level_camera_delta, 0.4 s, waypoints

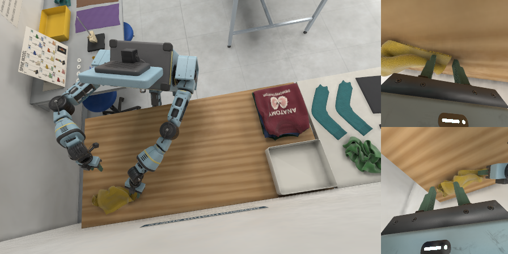R -634 1077 130, -5 96 -29, 99 2 -13, 44. L -460 1252 -10, -27 81 -52, 93 9 -35, 40. Base. Camera 1270, -8 94 32, 100 9 0

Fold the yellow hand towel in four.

R500500500 L499503498 B500500500
